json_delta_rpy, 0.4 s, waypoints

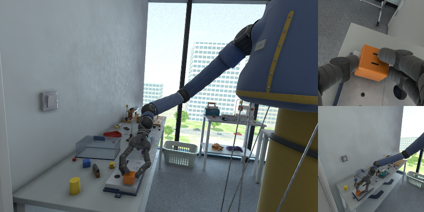R 698 -30 76, 25 73 -64, 96 -12 23, 31, tips 0 -28 176, 15 19 175, -15 33 178. Base. Camera 700 582 464, -16 -98 -15, -99 15 7

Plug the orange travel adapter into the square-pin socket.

{"arm": {"position": {"x": 0.6, "y": 1.1, "z": -12.2}, "rotation": {"roll": -0.5, "pitch": 0.0, "yaw": 0.0}, "grip": 0.10, "thumb": {"thumb_x": 0.0, "thumb_y": 16.1, "thumb_z": -5.6}, "index": {"index_x": 0.0, "index_y": -5.7, "index_z": -1.7}, "middle": {"middle_x": 0.0, "middle_y": -17.4, "middle_z": -4.0}}, "base": {"forward": 0.0, "left": 0.2, "turn_left": 0.0}}
